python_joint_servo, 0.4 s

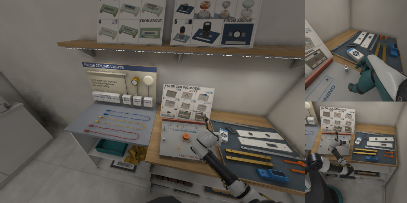R joints -12 40 112 -9 -90 133, 372 -522 872, 51 -18 -84, -33 -94 0, 34, tips 15 13 125, 15 81 126, 6 43 74, -10 40 66, -21 39 59. Torso joints 353. Base. Camera 90 -32 1470, 77 -25 -59, -30 -95 1
arm.servo_j([-0.204, 0.696, 1.948, -0.162, -1.575, 2.319])
arm.gripper.move(0.034)
arm.move_thumb(0.015, 0.013, 0.125)
arm.move_index(0.015, 0.081, 0.126)
arm.move_middle(0.006, 0.043, 0.074)
arm.move_ring(-0.010, 0.040, 0.066)
arm.move_little(-0.021, 0.039, 0.059)
torso.move(0.353)
base.move(0.000, 0.000, 0.000)

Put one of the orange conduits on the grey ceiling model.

arm.servo_j([-0.299, 0.987, 1.812, 0.135, -1.612, 2.670])
